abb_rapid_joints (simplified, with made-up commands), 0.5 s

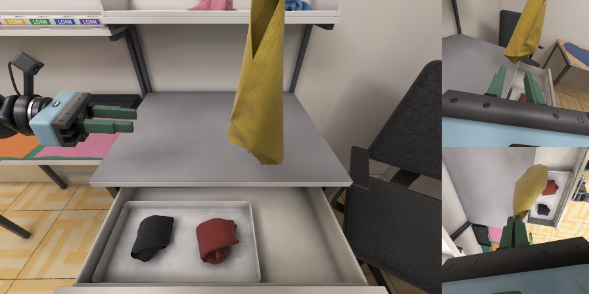R joints 168 12 -88 59 116 -105 129, 549 -59 534, 23 13 -96, -94 -24 -25, 2. L joints 105 66 -61 108 147 -46 -61, 535 178 328, 19 -96 -19, -98 -19 0, 34. Torso joints 257. Base. Head 0 42. Camera 242 0 523, 74 0 -67, 0 -100 0
T_ROB_R: MoveAbsJ [167.7,12.0,-87.7,59.2,115.6,-104.6,129.0], v10, fine, tool0;
T_ROB_R: g_MoveTo 1.9;
T_ROB_L: MoveAbsJ [105.4,66.0,-61.4,107.6,146.7,-45.8,-61.5], v10, fine, tool0;
T_ROB_L: g_MoveTo 33.8;
Set_torso [257.2];
Set_base [0.0,0.0,0.0];
Set_head [0.1,42.0];

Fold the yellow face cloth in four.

T_ROB_R: g_MoveTo 0.1;
